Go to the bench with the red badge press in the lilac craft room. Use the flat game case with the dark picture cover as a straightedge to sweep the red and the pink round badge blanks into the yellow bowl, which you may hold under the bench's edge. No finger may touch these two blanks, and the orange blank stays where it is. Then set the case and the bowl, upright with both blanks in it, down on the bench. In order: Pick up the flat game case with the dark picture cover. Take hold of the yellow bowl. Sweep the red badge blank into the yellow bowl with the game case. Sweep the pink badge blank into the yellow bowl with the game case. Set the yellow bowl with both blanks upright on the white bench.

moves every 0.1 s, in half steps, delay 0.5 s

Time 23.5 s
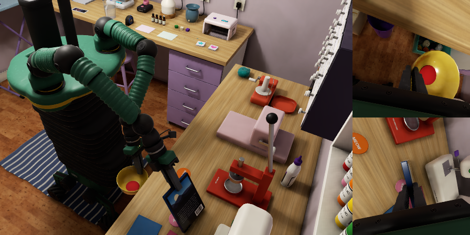C542 R516720396546581465565442451013e424624452 L474771444524592468465478409007e476660528

hold
hold
hold
hold
L496494502
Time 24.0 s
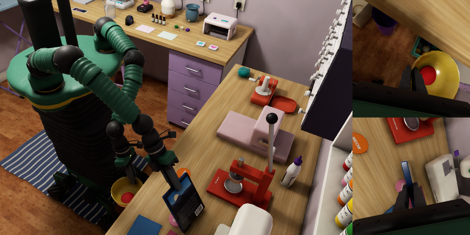C542 R516720396546581465565442451013e424624452 L471771436527592470474477406007e467665521

hold
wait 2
R494502508
R487508513500500500500 L500494503
R480504517502500501500
R476498522
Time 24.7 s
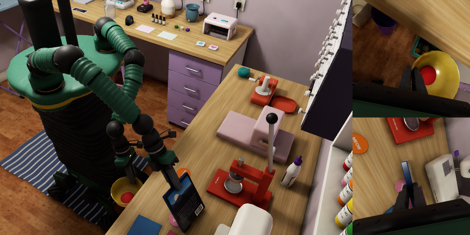C542 R516720396546581465565442451013e424624452 L471771436527592470474477406007e467665521

R472494524502500504500
R472494524502500504500
R471494525502500504500
R466494529502500504500e491478514
R453494541503500505500e486468520
R438492550505500507500e478460523
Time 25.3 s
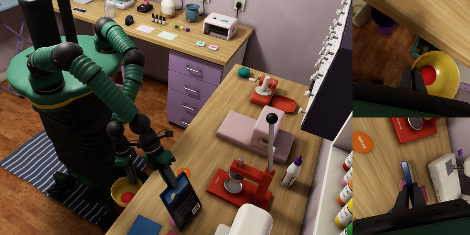C542 R512721399546582465565442450013e423620454 L471771436527592470474477406007e467665521

R430488556508500512500e469460516
R427486559511500515500e461464506 L497494503
R431486554514500517500e457472495
R438486550516498521500e456484484
R450486541515498520500e462494476
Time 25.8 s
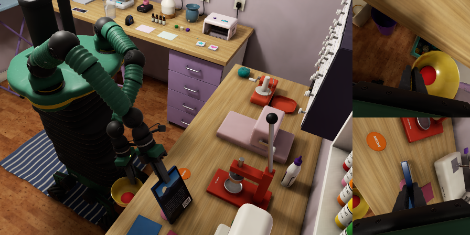C542 R501720408543584467567446449013e419611460 L471771436527592470474477406007e467665521

R460490532513498516500e473498483
R468492526508496512500e480500486
R474494522507492511500e485500490
R481496513505494507500
R492496506
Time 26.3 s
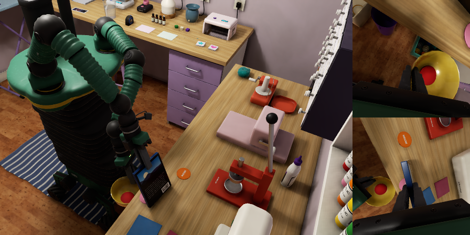C542 R485718420530593477574462444013e408603459 L471771436527592470474477406007e467665521

hold
hold
hold
R499498504e491512479
Re478520461
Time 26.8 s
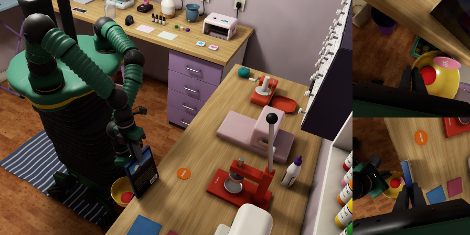C542 R478717425523596484579472445013e405603458 L471770436527592470474477406007e467665521

Re473528451
Re471536447
Re468542445
Re469548443
Re469556443
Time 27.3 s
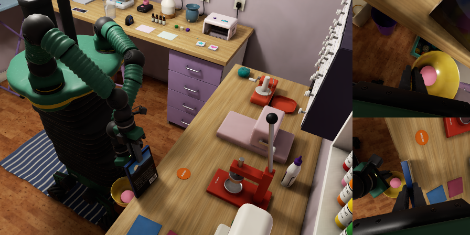C542 R479716425523596484579472445013e402604455 L471771437527592470474477406007e467665521

R507490495e477552452 L500496516
R514474483 L500496537
R517466480495500493500 L501492564
R509474486487498481500 L503490586
R495488493482498472500 L510476594
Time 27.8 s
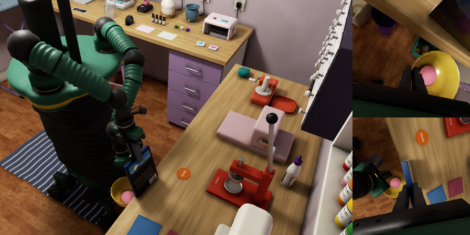C542 R478716425523596484579472445013e394614441 L471771436527592470474477406007e467665521

R484504500480498471500e465470517 L520458592
R482514506480498471500e473480511 L530444583
R481522507482498472500e473502495 L536438575
R481528510483496470500e460538467 L538434573
R485530508482496469500 L538434573
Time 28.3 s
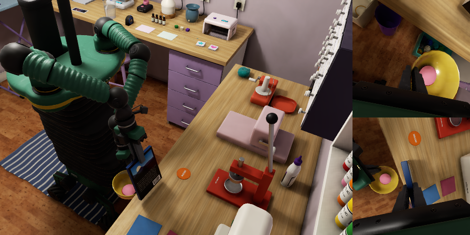C542 R481712420533591477575460448013e388613441 L472769453527591469473476407007e477655529

R489526504480496468500 L539432572
R492526501480498468500 L538432570
R494528501480498468500 L544436568
R497532500480496468500 L555442562
R498534499480496468500 L573456543
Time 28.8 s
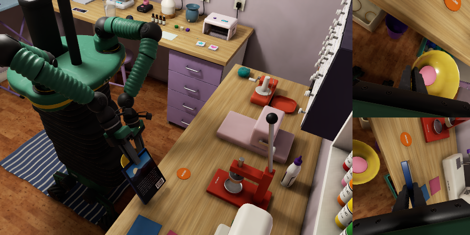C542 R477718421554577465564436458013e378619436 L480755471527591469473476407007e486636545

R498536496480498468500 L590474518500498500500
R501538496479498469500 L599488500
R502540494479498469500 L603494492
R504540493480496471500 L603496489
R506542492480496471500 L600496490
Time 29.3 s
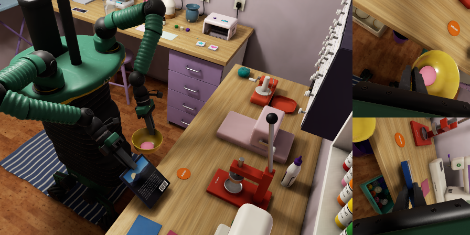C542 R475728421575548455540412474013e363654424 L495739488527592470473477406007e487621563

R505542494482498472500 L589500494
R505542497485498477500 L572508495
R504538498490498484500 L547518497
R503532500493500489500 L518524500
R499520502 L502518501
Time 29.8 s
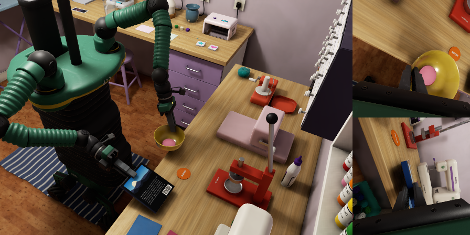C542 R475739418585520451517402489013e356686430 L519738487526592471474478406007e492627567

R497506503498500499500
hold
L496496502
hold
hold
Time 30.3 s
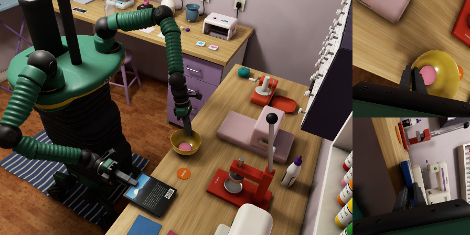C542 R477750417587501451500400499013e359700435 L533744485527592471474477406007e496635567

R499496502500500500527 L499496502500500500517
hold
L499498504
hold
R496496505 L499496504
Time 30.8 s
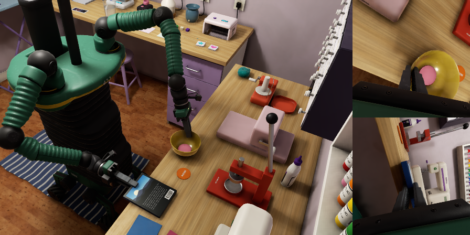C542 R477751417587500451500400500013e359700435 L532744485527592471474477406007e496636566

R478496513e482502506 L494484508
R458494525500500500540e465496507 L490468512
R442482535504500508540e449472502 L485450518
R437470538508500515540 L482438521500500500540
R447458532512500523540 L478432523500500500540
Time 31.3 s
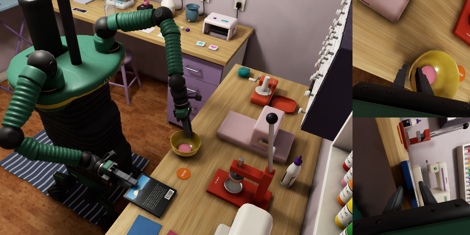C542 R476751417587500451500400500040e359700435 L532744485527592471474478406024e496636567

R462450523515500528536 L478430526500500500540
R471446520517498530500 L481432523500500500540
R472448521517498530500 L483438520500500500540
R475456518515500526500 L486450517499500502534
R480464515512500520500 L488462514
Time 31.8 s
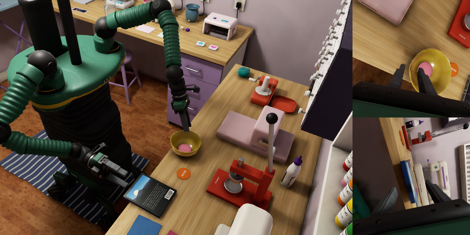C542 R463746424586512451510401494089e346691435 L528731489528592471474478406048e492625572

R489478509 L494478508
hold
R502498501499500502500 L500498503
hold
R499496502
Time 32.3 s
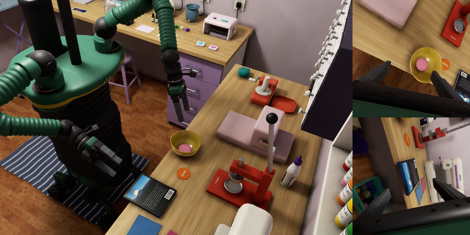C542 R455734429580540455535409480110e344663430 L524717494527591470474477406110e487615579

hold
hold
hold
R500496503
hold
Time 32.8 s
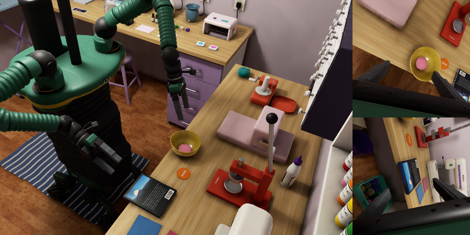C542 R456734429579541455536409480110e344661430 L524717494527591470474477406110e487615580

L499498504
hold
hold
hold
hold
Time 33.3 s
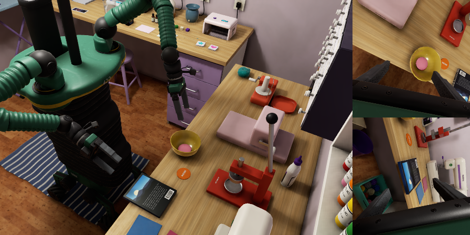C542 R456734429579541455536409480110e344661430 L524717494527591470474477406110e487615580

hold
hold
hold
hold
hold
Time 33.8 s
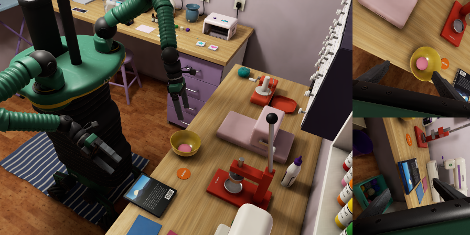C542 R456734429579541455536409480110e344661430 L524717494527591470474477406110e487614580

done
